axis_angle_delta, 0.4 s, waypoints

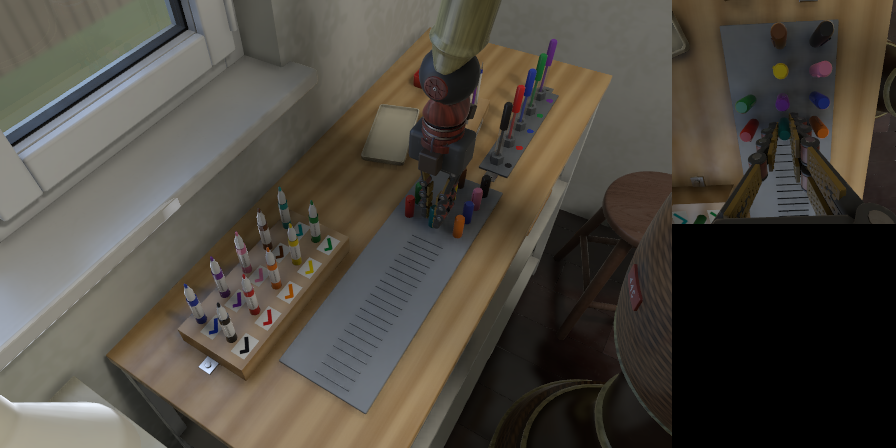R 480 -175 45, 0 0 -100, -94 35 1, 15. Camera 463 476 755, 19 -63 -76, -97 -23 -6

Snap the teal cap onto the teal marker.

position: 0.5 0.3 3.7; rotation: 0.11 -0.97 0.23 0.1; gripper: 0.0
